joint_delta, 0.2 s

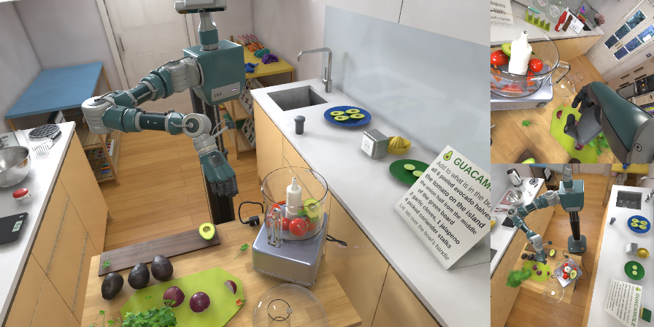R joints 87 66 -91 113 59 -62 51, 556 -234 280, 1 0 -100, 100 6 1, 6, tips 17 32 107, 18 61 108, 6 44 73, -10 40 65, -21 39 59. Torso joints 908. Base. Camera 1235 -526 886, -73 39 -56, 51 86 -7

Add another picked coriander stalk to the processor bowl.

R474501492482546581359508t501495500i499505500m500500500r500500500l500500500 B500500500
